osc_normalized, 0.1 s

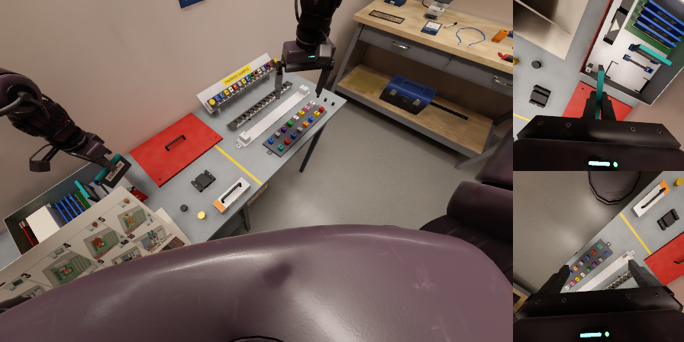R 536 -201 340, 0 0 -100, 0 100 0, 110. L 482 406 179, 0 0 -100, 47 88 0, 8. Base. Camera 122 -9 666, 48 -8 -87, -17 -99 0

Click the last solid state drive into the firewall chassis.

[0.000, 0.000, 0.000, 0.000, 0.000, 0.000, -1.00, 0.010, 0.099, -0.005, -0.008, 0.000, 0.241, 1.00, 0.000, 0.000, 0.000]
